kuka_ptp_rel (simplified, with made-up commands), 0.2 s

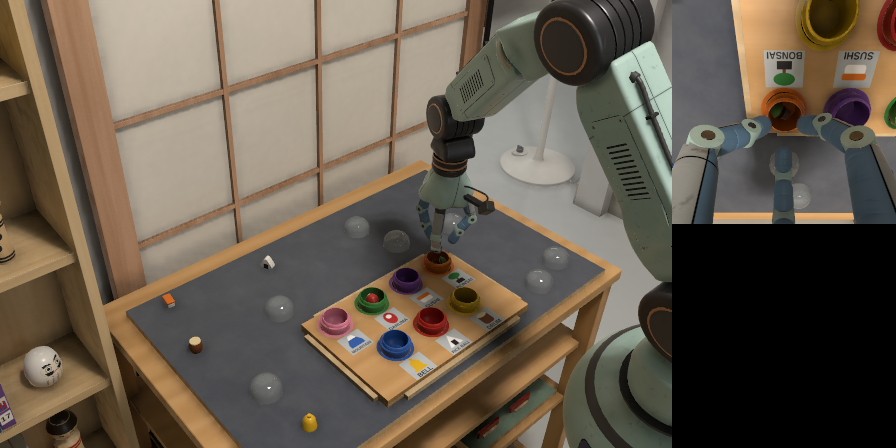R joints 96 29 110 17 42 -79, -72 -469 92, 0 -1 -100, 87 -49 0, 29, tips 0 -23 147, 20 11 147, -20 11 147. Torso joints 160. Base. Camera 727 209 861, -51 -63 -58, -78 63 0

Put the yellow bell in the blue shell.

PTP_REL {A1 -1.96, A2 -1.09, A3 1.20, A4 0.15, A5 -0.49, A6 1.79}
GRIP(18.5)
SET_thumb({thumb_x 0.0, thumb_y 6.0, thumb_z -0.1})
SET_index({index_x -4.7, index_y -3.0, index_z 0.0})
SET_middle({middle_x 5.2, middle_y -2.6, middle_z -0.1})
